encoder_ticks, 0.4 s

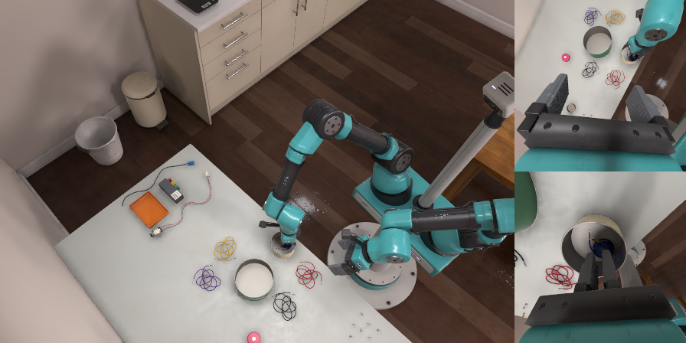R joints 6 37 107 144 -35 59, 567 -227 68, 7 0 -100, -59 -81 -4, 11. L joints -34 16 116 -20 17 158, 554 -1 364, 48 -48 -73, -85 -45 -27, 94. Camera 991 149 1525, -31 -41 -86, -80 60 0
2118,2467,3269,3686,1655,2717,11,1667,2235,3370,1820,2246,3840,94

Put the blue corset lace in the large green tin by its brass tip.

2146,2455,3283,3773,1700,2206,11,1666,2235,3371,1819,2246,3841,94
